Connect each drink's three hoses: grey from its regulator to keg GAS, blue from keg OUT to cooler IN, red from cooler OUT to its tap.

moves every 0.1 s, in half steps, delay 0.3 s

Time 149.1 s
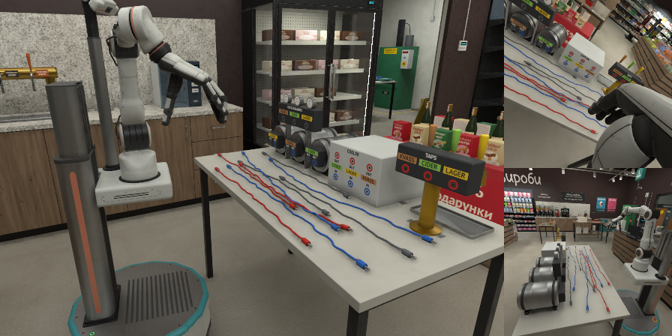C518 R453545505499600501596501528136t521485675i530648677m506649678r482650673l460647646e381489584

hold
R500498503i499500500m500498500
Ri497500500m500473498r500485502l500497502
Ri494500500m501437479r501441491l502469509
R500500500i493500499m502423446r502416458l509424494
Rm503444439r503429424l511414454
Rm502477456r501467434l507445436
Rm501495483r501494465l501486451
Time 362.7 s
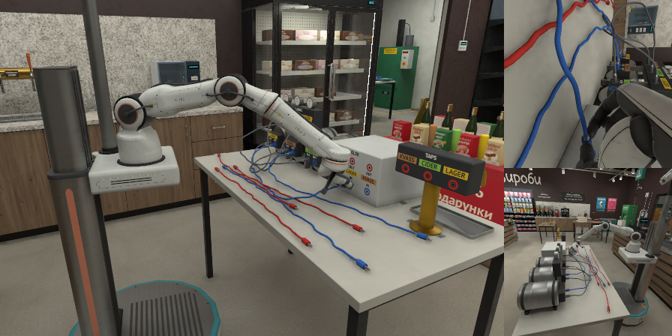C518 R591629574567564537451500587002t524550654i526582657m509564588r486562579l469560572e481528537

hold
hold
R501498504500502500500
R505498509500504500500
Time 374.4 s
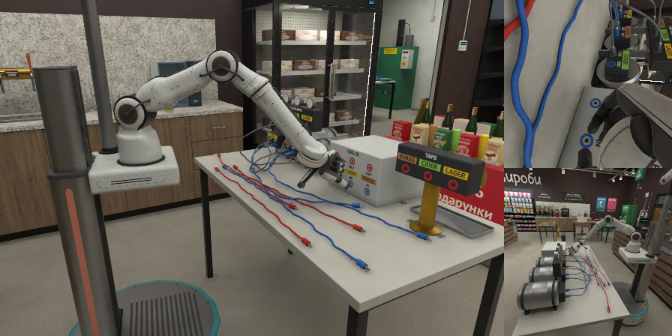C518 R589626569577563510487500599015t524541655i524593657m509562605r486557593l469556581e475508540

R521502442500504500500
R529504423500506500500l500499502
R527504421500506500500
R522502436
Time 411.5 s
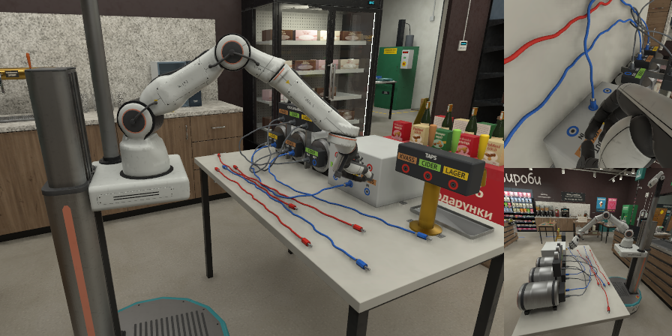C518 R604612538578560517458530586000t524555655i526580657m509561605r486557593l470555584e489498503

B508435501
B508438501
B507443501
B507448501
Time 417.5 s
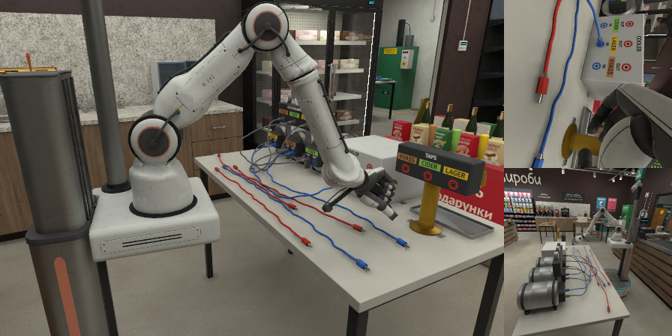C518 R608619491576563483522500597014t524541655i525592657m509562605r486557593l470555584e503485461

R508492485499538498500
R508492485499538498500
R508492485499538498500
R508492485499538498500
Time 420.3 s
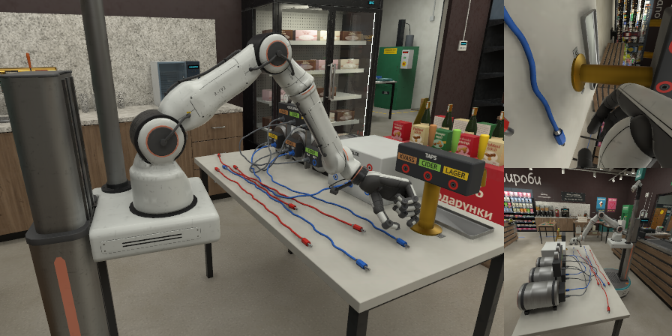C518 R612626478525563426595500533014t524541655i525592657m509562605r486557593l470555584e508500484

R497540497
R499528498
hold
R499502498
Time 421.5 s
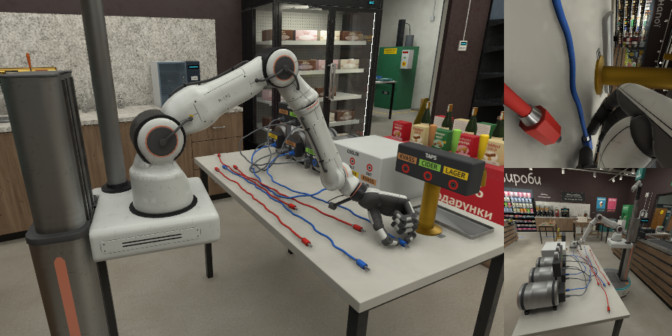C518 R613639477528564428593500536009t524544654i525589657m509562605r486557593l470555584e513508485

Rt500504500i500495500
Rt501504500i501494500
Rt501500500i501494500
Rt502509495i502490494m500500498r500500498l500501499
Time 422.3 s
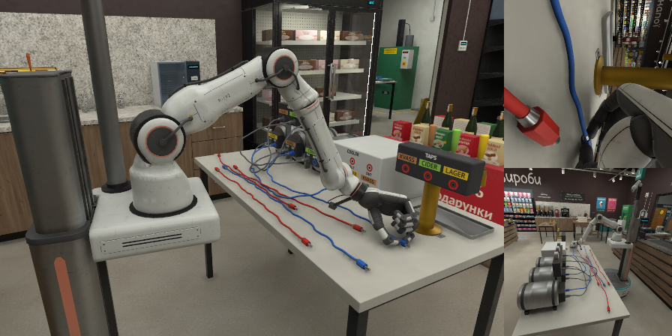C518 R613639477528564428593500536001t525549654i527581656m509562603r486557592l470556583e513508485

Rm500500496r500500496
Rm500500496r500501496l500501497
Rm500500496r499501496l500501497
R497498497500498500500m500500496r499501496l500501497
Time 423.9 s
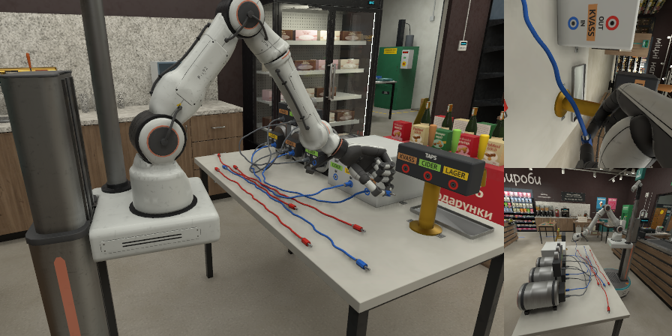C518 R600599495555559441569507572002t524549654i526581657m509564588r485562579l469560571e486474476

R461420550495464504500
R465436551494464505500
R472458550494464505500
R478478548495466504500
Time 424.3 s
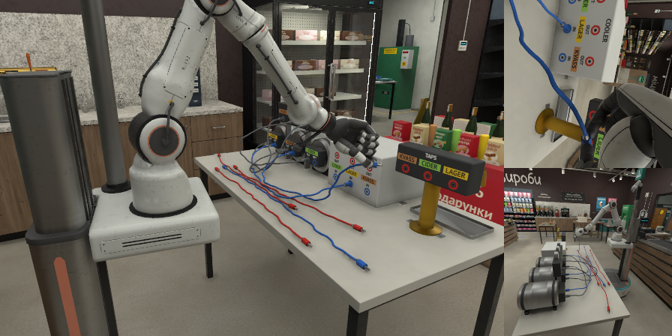C518 R593582505567557453551511585002t524549654i526581657m509564588r485562579l469560572e473466471

R487496540495472504500
R493508535497476503500
R493518532497478503500
R495524534497476503500
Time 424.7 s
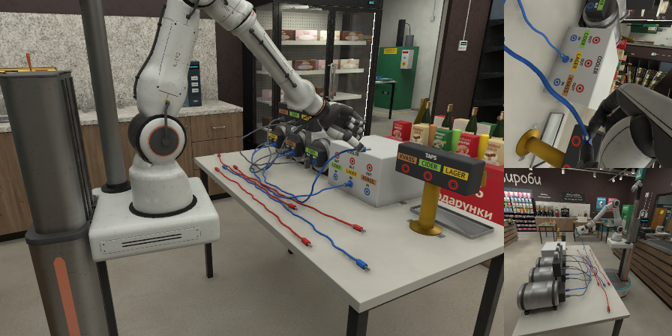C518 R588575518576557470525518595002t524550654i526581657m509564588r485562579l469560572e464462466

R497536537497476503500
R500548537497476503500
R501560538497474503500
R504574544497470503500
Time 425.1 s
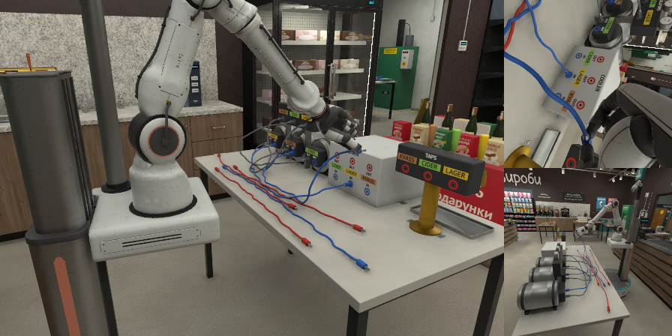C518 R587580526580557481508522597002t524550654i526581657m509564588r485562579l469560572e469464468

R506590550495466504500
R507598552495464504500
R509596550495464504500
R513590549495464504500
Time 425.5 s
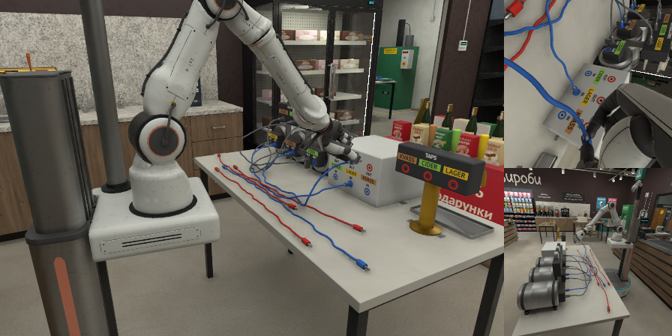C518 R588596536581558496487526596002t524550654i526581657m509564588r485562579l469560572e481471475

R519582547497468503500
R528558536498478501500
R532532525500486500500
R520510511
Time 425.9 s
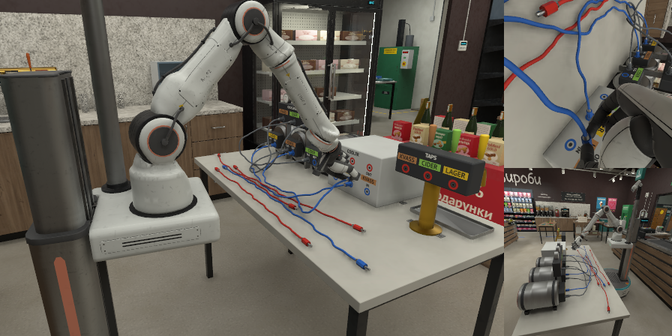C518 R592616548579560513463530588002t523550654i526581657m509564588r485562579l469560572e496485482

hold
hold
Rt505525487i505475483r500500499
Rt505521490i504479487m500501497r500501497l500501498
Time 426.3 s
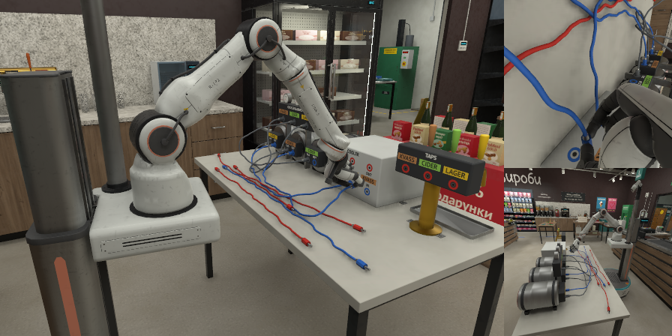C518 R596621552578560517457530585002t523550654i526581657m509564588r485562579l469560572e501490484

R507510499500502503500t504516492i503483489
R519530497t503513494i503486492m500501499r500501498l500500499
R526538499498502504500t503515493i503485491m500500501r500500501l501499501
R528530502t503518491i504482489m500499502
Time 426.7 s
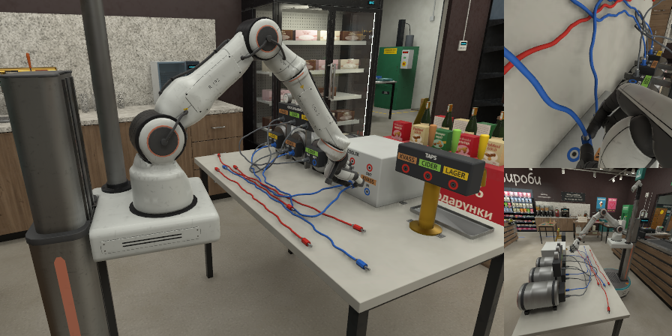C518 R597621552577561517458529586002t524549654i526581657m509565586r485562577l468561570e502491484

R522514505t503521489i504480487m500499502
R508506501t503524488i504477485r500500501l501499501
R500498497500500500500t504526487i503474483
R497498497t504522489i502478486m500500499r500500499
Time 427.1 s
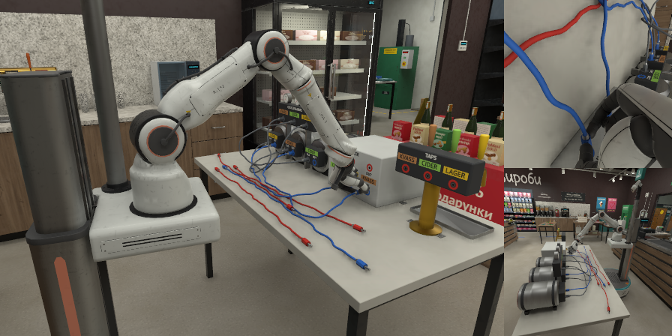C518 R603629553576563516458529586002t525550654i529581657m509564588r486562578l468560571e507498485

Rt504518492i503482489m500501498r499501498l500501498
Rt503514494i503486492l500501499
Rt502512495m500501500r500500499
Rt504512495i492487492m500499501r500500501l501500501
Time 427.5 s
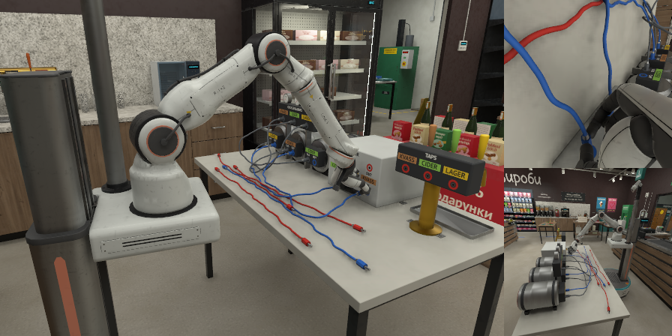C518 R603629553576563516458530586001t525550654i530581657m509564587r486562578l468560571e507499485

hold
hold
Ri502487493m500500501r500499500l501499501
hold
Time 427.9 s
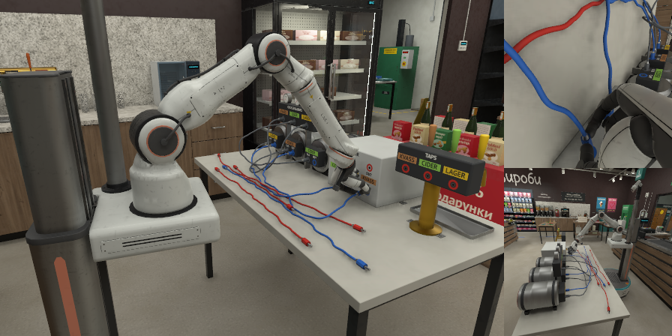C518 R603629553576563516458530586002t524549655i527581657m509565587r486562578l468560571e507499485

hold
R501496502502516499500
R503494503502528496500
R500496503500522497500t503515493i503486492
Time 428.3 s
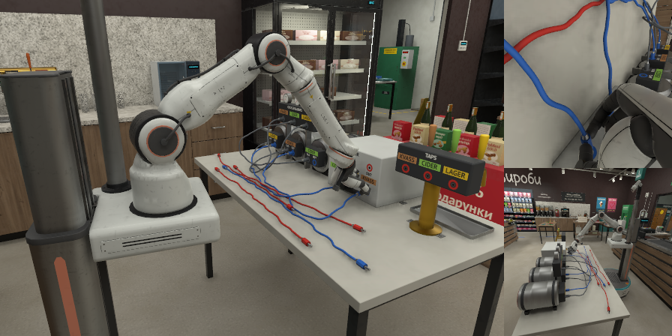C518 R603629553576563516458530586002t525549655i526581657m509564588r486561579l469559572e507499485

R501500502t503519491i503483490
R506500500t503518491
R506498500t502514494i502487493r500501499
R506496500r500501500
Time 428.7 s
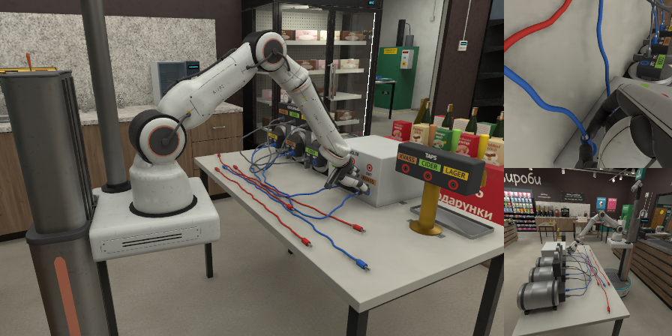C518 R604628553579562505471530591002t525549655i526581657m509564588r486561579l469559572e505498488

R506496500i503487493
R506496500t502517492i503484491
Rt502520490i504482489
Rt502523488i504479487
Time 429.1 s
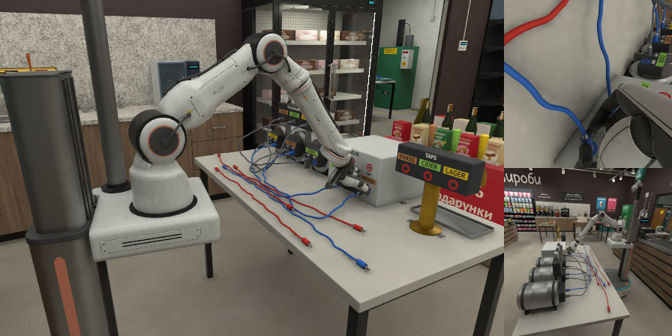C518 R605629553578562505471530591002t526549655i526581657m509564588r486562579l469559572e505499488

Rt503526486i505477485
R502496499t503530483i506473482r499500500
R486492493500498500500
R473486487500494503500
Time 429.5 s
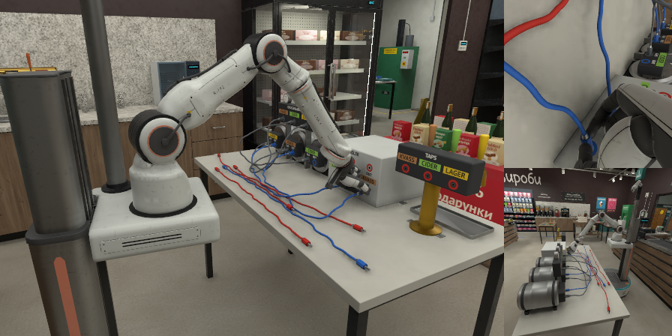C518 R605629553579562505471530591002t526549654i527581656m509564588r486562579l469559572e506499488

R472476489498490507500t503526486i505476485r500500499
R482466494498486510500t502522489i504480488m500501498r500501498l500501499
R487464498496484511500t502523488i504479487m500500499
R489466496495484512500t503525486i505476485r500500499
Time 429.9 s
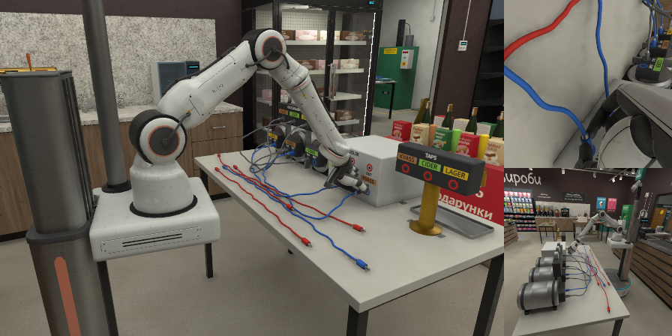C518 R601626552577563509466530589002t526549655i526581657m509564588r485562579l469559572e504495487

R490470495494486511500t504528484i504474482m500499501r500499501l501499501
R495480494495492507500t505529484i505472481
R497492497t505529483m500500501
R499498498501500502500t505528484i506474482
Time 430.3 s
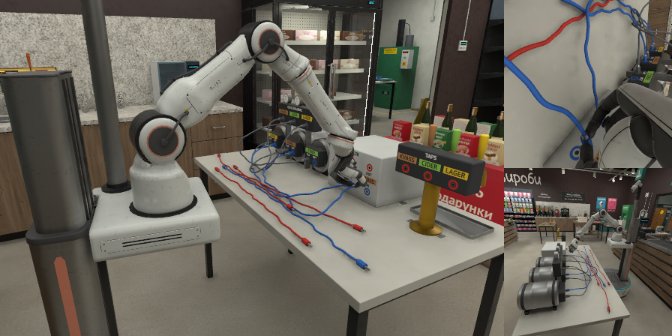C518 R598619552571569515453529583002t525549655i526581657m509564588r486562578l468560571e503492484

Rt504524487i505477485m500501499r500501498l500501499
R499498498t503520489i504481488m500501497r500501497l500501498
R499500498t502516492i503485491l500501498
R503520497500502500500t502513494i502487493m500500499r500501499l501500500
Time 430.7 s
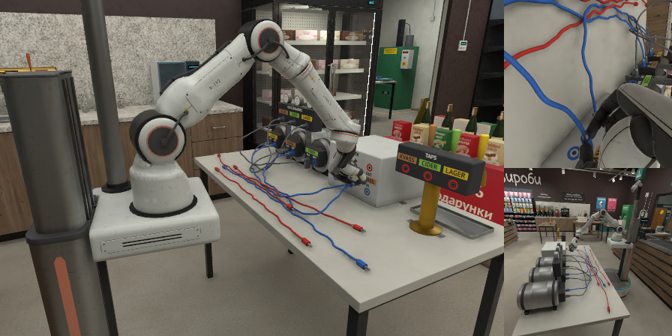C518 R598619552569570516452529583002t525549655i526581657m509564588r486561579l468560572e503492483

R510542497m500499502r500500501
R518548500500504500500t503515493i503485492l501499502
R525536505t503518491i504483490r499499501
R515518505t503521489i504480488m500500501
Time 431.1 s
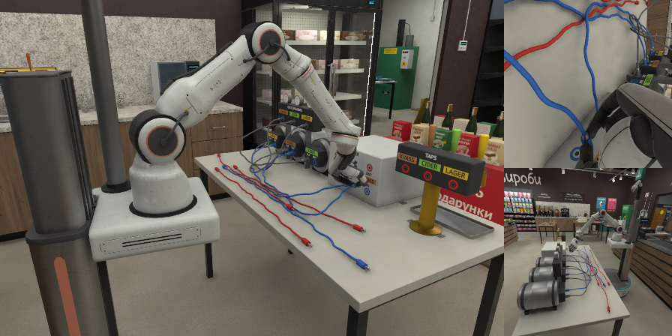C518 R599624552569571515452529583002t525549655i526581657m509565586r486562577l468560570e505495484

R503504500t503524487i503477485r500500501
Rt504526486i501475483m500500501
Rt505523488i502477485r500501499
R500498497500500497500t505519491i502481488m500501498r499501498l500501498
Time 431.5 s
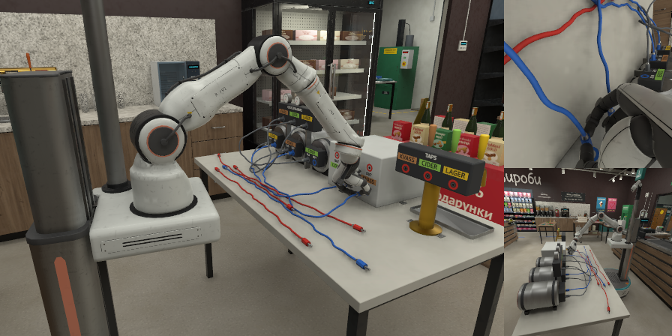C518 R603629553570571514454529584001t524550654i528581657m509564588r485561579l468559572e508500486

R500496500503506495500t505514493i502485491
R500496500505510493500t504513494i500486492m500500499r500500499l501500500
R503498500503508495500t504514494i499485491m500499501r500500501
R506500500t504514494i502487492
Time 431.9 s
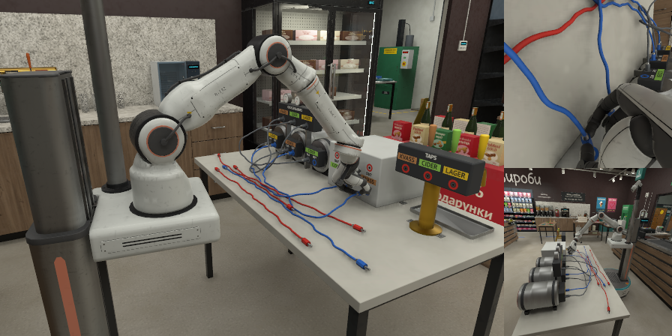C518 R603629553571569514456529585002t524550654i530581657m509565587r485562578l468560570e508500486

R507498502i503487493m500500501r500500501l501500501
R504498502
R504498502
R506498500
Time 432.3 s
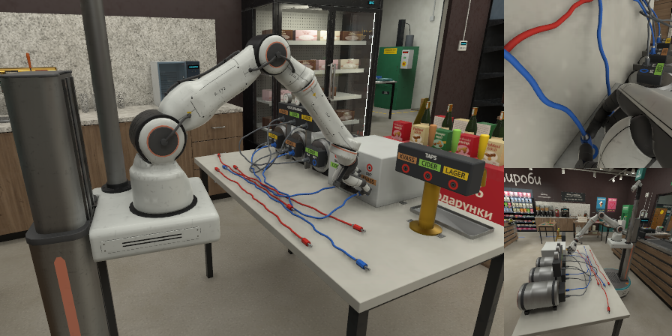C518 R604629553573567512459529587002t526549655i526581657m509564588r486562579l468560571e507500486

R504496499t502515493i502486492m500500501
Rt502518491i502483490
Rt503521489i503480488
Rt503524488i504478486
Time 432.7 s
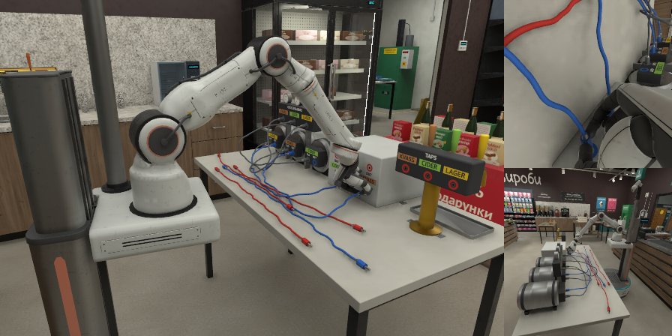C518 R605629554573567512459529587002t526549654i527581657m509564588r486562579l469560572e508501487

Rt504527485i506475484
Rt504530484i506473482
R503496497
R506496498
R511496501t504529483
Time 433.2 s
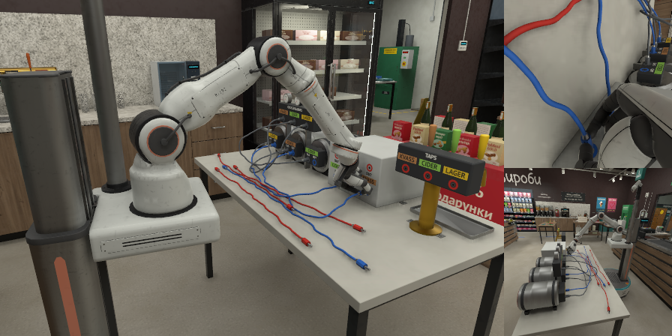C518 R605629554573567512459529586002t526549654i526581657m509564589r486562579l469560572e508501487

R517496504
R522496507
R521496506
hold
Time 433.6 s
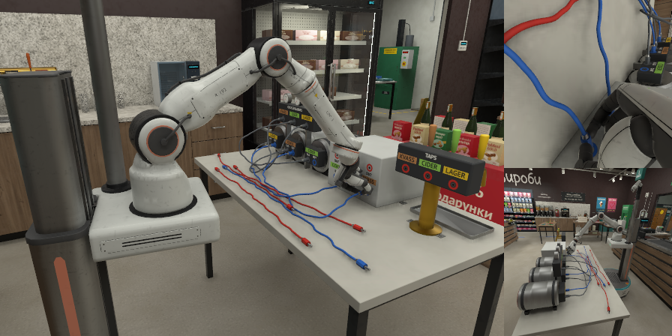C518 R607629555573567512459529586002t526549655i526581657m509564589r486562579l469560572e509502487

R514496501t501524487i505477486
Rt500510496i502491496
Rt500499500i500500501
Ri500501500
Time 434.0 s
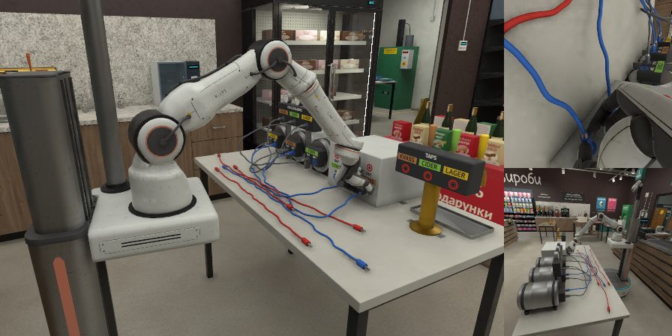C518 R607629555574567513459529586002t527549654i526581656m509564589r486562579l469560571e509503487

Rt499498500i499502500
R511496501498504504500t500498500i500502499
Rt499495500i499505500m500499502r500499501l500499502
Rt498496500i499506500m500499507r501497506l500496505
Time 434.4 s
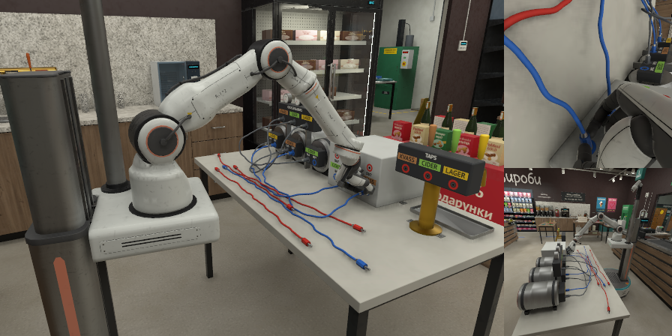C518 R608629556574565514458529586004t527547654i526582657m509564589r486562579l469560571e509503487

Rt498498500i499504500m500497511r501498505l498498508
Rt498501500m500498511r501497510l499496511
R506500500m499500508r500499508l498499514
R493502498496498501500m499500503r500499506l498500513
